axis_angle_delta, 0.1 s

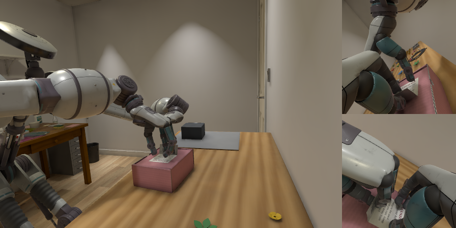R 755 -56 108, 4 0 -100, 99 -13 4, 34, tips 22 31 154, 30 85 154, 6 85 154. L 760 1 100, 15 -51 -85, -5 85 -52, 0, tips 22 -49 152, 25 -65 154, 8 -55 79. Base. Camera 1033 -727 351, -32 93 -16, 95 32 -6

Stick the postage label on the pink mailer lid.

right position: 0.1 0.5 -1.4; rotation: 0.26 -0.48 0.84 0.2; gripper: 3.4; thumb: 0.0 0.0 0.0; index: 0.0 0.0 0.0; middle: 0.0 -0.1 0.0
left position: 0.0 -0.1 -0.1; thumb: 0.2 -0.9 -0.3; index: 0.1 0.9 -0.3; middle: 0.0 0.0 0.0
base: 0.0 0.0 0.0
